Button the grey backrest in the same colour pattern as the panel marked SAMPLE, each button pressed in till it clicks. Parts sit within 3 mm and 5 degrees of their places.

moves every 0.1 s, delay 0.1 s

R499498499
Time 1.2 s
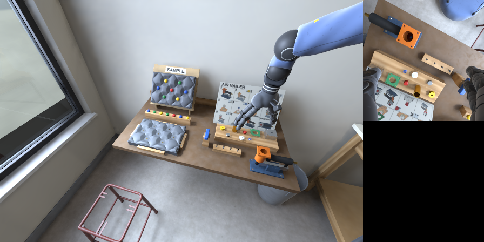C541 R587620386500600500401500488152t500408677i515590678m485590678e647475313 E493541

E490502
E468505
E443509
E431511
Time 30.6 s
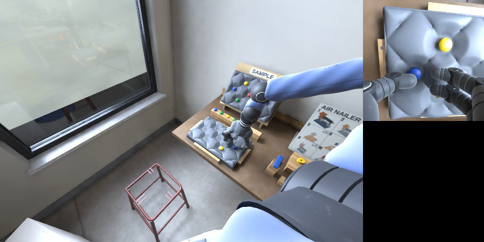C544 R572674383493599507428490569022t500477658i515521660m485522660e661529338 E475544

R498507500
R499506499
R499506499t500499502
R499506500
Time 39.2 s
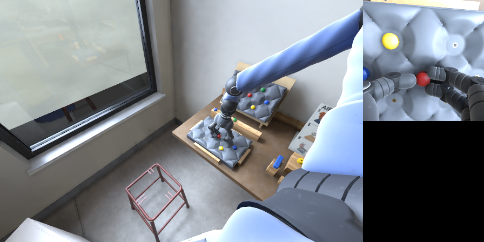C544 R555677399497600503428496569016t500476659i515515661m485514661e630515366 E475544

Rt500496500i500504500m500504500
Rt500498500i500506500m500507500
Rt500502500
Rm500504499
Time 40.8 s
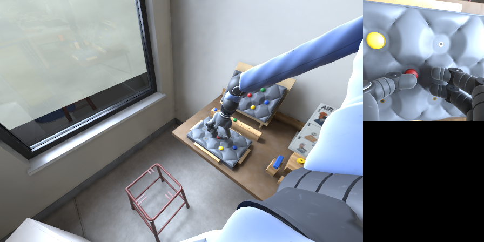C544 R551676403490599510429486569021t500478657i515521660m485522660e634518363 E475544

R500506499
Rt500498503
Rt500498504
Rt500497505
R500502500t500492505i500505500m500505500
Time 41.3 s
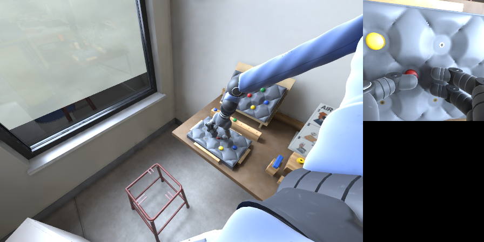C544 R551677403491599509428487569020t500479656i515521660m485522660e634518365 E475544

R504491504498500498500t500490506
R510479508496500496500t500490505i500504500
R518476515496500496500t500495502m500501500
R528479522497500497500t500501498
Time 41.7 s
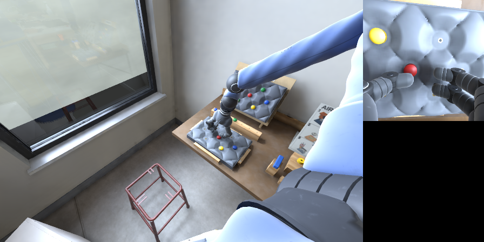C544 R553673405494600506428491569033t500470661i515526660m485526660e632514364 E475544

R536487528t500503497
R541494531t500503498
R541498533500500499500
R541498533
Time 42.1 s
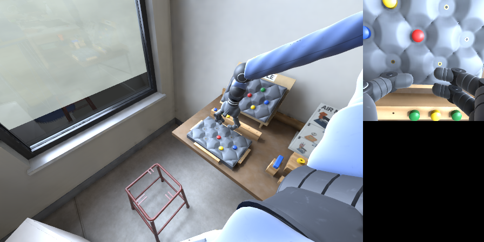C544 R568668417496600503428495569032t500472659i515526660m485526660e637513359 E475544

R540497533
R538496529
R524497518
hold
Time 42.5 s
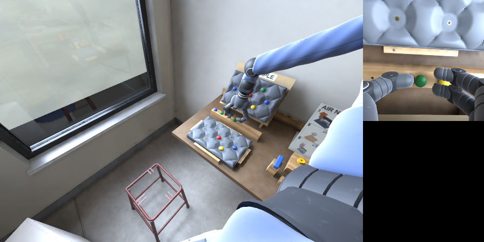C544 R585667431496600502428495569031t500472659i515526660m485526660e640514357 E475544

hold
hold
hold
hold
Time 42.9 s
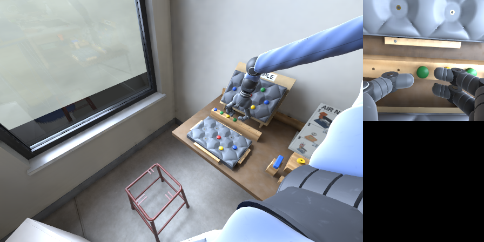C544 R587667432496600503428495569031t500472659i515526660m485526660e640514357 E475544

R500507498
R500516498
R500516498
R500510499
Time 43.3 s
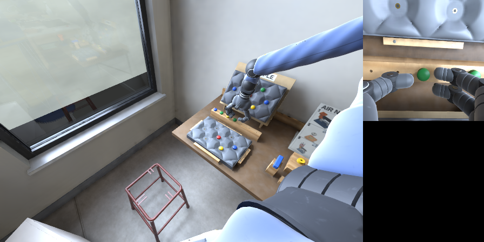C544 R587671432497600503428496569031t500472659i515526660m485526660e639515359 E475544

R500505499
R500503499
hold
hold
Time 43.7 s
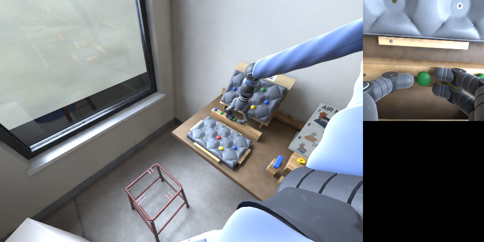C544 R587675432497600503428495569031t500472659i515526660m485526660e638517360 E475544

Rt500504500i500496500m500496500
Rm500495500
Rt500504500i500495500m500495500
Rt500503500i500495500m500495500
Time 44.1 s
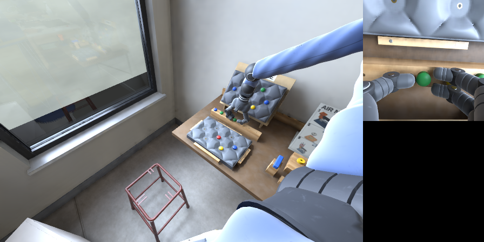C544 R587675433496600503428495569026t500475659i515524660m485523660e638517360 E475544

R500500498t500503500m500495500
Rt500503500i500495500m500495500
Rt500498500i500495500m500495500
Ri500495500m500499500
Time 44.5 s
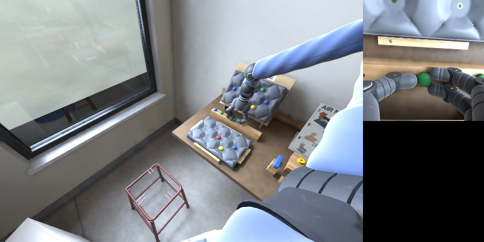C544 R587675432496600503428495569018t500478658i515519660m485518660e638517360 E475544

Ri500495500m500501500
Rt500502500i500500499m500499499
R500499498t500505499i500499499m500496499
Rt500508498i500497498m500494498
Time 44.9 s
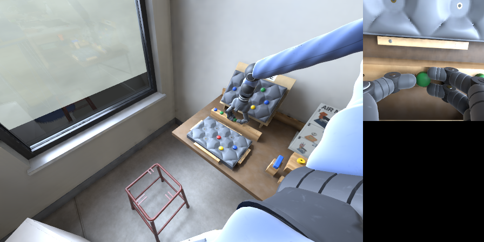C544 R587675432496600503428495569017t500476658i515515660m485517660e638517360 E475544

Rt500507497m500494497
R499494499t500507497i500494497m500494497
R499488498t500506498i500494498
R500482498t500504499i500495498m500495498
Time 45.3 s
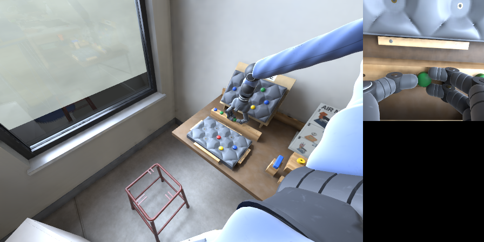C544 R587674432497600503428495569014t500479657i515516660m485515660e639516359 E475544

R499480497
R496480490
R492481480
R489488468
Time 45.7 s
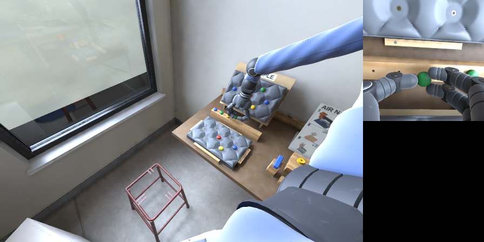C544 R587667431496600503428495569014t500479658i515516660m485515660e641514356 E475544

R486496460t500505498m500494497
R485500457t500506497i500494497
R484501457t500505498i500495497
R484500457
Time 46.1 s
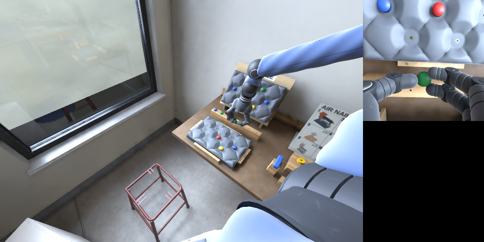C544 R581665413497600504428495569014t500479658i515516660m485515660e649515348 E475544

R485501459m500495498
R491503474
R497506492
R500504500
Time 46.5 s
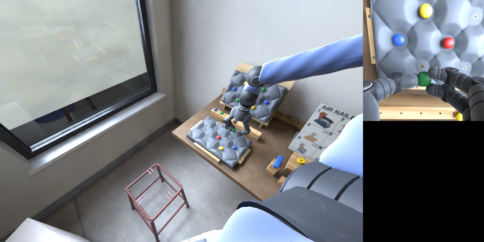C544 R576666401497600504428495569014t500479658i515516660m485515660e652517346 E475544

hold
hold
R500498498
hold
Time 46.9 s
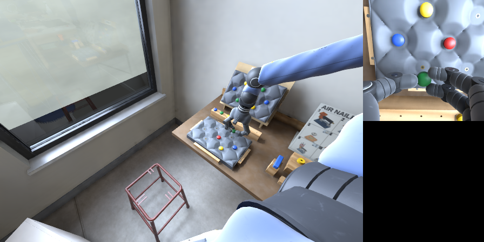C544 R576667401497600503428495569014t500479658i515516660m485515660e651518347 E475544

hold
R499508498
R498516498
R499516498m500495497
